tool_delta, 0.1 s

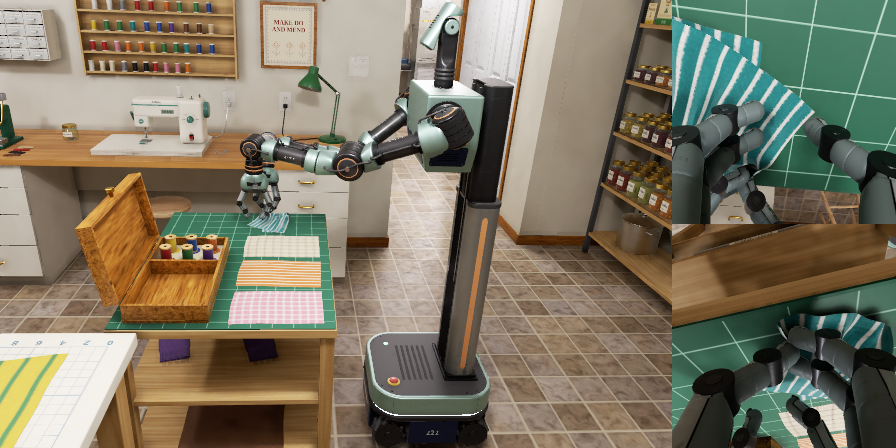R -225 697 1726, 1 93 -36, 99 -5 -11, 0, tips 0 3 142, 12 11 145, -12 9 144. L -248 680 1645, 0 100 2, -99 0 -12, 30, tips 0 24 146, 12 -23 147, -12 -23 147. Base. Camera 1582, 1 40 92, 100 -3 0

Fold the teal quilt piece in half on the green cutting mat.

R499501500t500512492i500488495m500490496 L501500500500500500500t500500500i500500500m500499500 B500500500
